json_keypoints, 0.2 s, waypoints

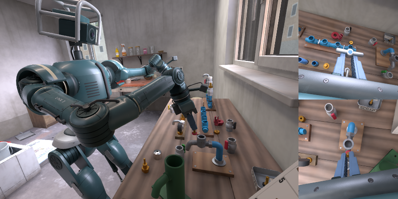R 554 -25 957, 32 12 -94, 38 -93 1, 7. L 476 265 1063, 71 3 -71, 4 -100 0, 16. Base. Camera 579 -536 1222, -35 89 -28, 94 34 -9
{"right": {"points": [515.9, -40.1, 1069.9, 549.2, -13.2, 957.0, 559.2, -37.8, 957.2]}, "left": {"points": [391.1, 261.4, 1147.7, 476.9, 247.4, 1063.0, 475.3, 283.4, 1063.2]}, "base": [0.0, 0.0, 0.000]}

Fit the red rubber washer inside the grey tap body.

{"right": {"points": [526.6, -36.8, 1069.9, 561.0, -12.7, 957.0, 568.7, -31.5, 957.2]}, "left": {"points": [391.5, 260.5, 1148.0, 476.9, 254.5, 1063.4, 476.1, 274.5, 1063.5]}, "base": [0.0, -0.1, 0.000]}
